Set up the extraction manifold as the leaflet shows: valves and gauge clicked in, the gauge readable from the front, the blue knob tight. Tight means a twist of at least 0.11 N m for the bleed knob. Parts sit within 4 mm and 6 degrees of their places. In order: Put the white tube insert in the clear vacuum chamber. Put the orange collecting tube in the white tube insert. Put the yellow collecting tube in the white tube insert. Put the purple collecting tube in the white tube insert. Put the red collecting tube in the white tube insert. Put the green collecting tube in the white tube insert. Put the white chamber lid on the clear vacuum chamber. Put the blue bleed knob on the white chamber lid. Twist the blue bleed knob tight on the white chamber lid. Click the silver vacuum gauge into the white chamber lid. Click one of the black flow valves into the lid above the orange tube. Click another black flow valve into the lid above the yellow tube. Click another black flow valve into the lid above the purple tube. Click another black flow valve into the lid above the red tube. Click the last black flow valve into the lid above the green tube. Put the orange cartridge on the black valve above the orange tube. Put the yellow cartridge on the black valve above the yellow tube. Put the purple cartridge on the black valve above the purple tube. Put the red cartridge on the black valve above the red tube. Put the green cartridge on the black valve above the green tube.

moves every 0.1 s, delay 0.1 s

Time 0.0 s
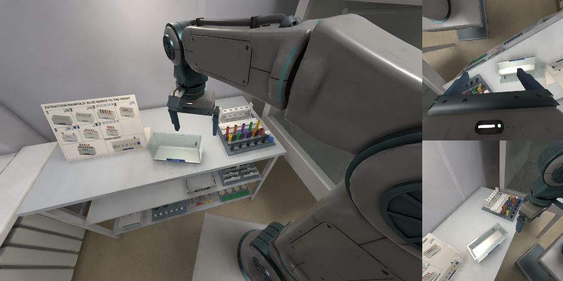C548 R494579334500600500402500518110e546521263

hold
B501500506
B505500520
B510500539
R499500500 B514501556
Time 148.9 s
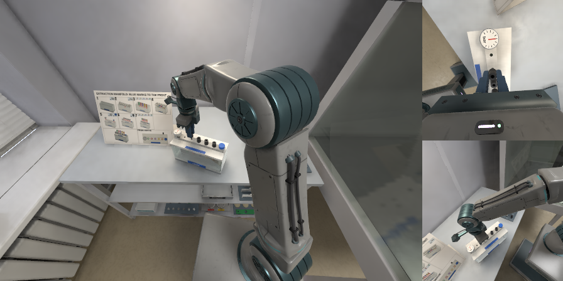C548 R483616367500600500537500593017e526531295

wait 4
R501501500
R501502500
R501504500
R500505500
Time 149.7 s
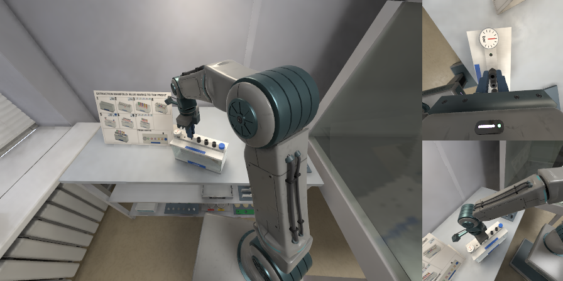C548 R483617367500600500537500593017e526531296

R500505500
R500505500
R500506500
R501506500
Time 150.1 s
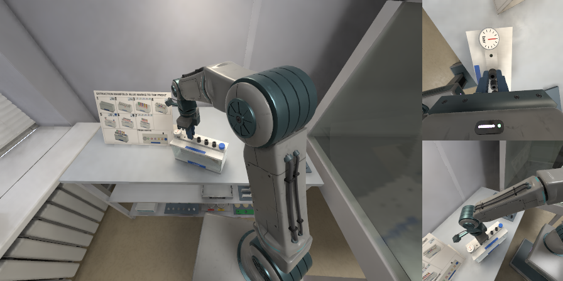C548 R483619367500600500537500593017e525531296

R501507500
R501507500
R501508500
R501509500
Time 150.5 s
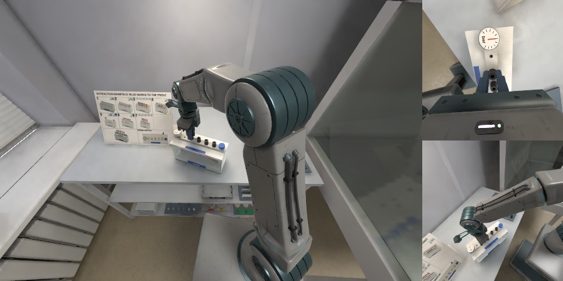C548 R483620367500600500537500593017e525532297

hold
R501503500
R501501500
hold
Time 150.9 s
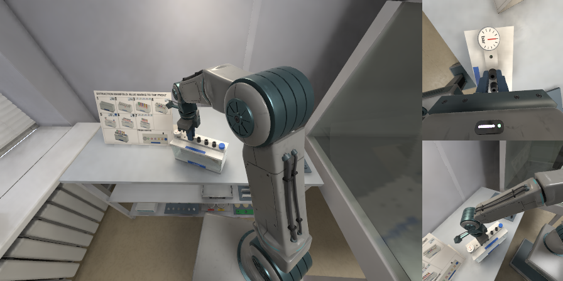C548 R483621367500600500537500593017e525532297

hold
R501501500500501500515
R501501500500501500512
hold
hold
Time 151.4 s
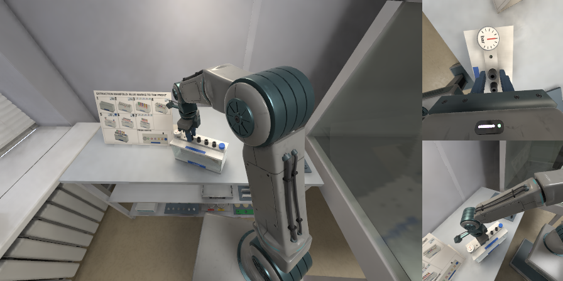C548 R483621367500600500537500593029e525532297

R500494500
R500482500
R506472499500499500500
R520470496500498500500
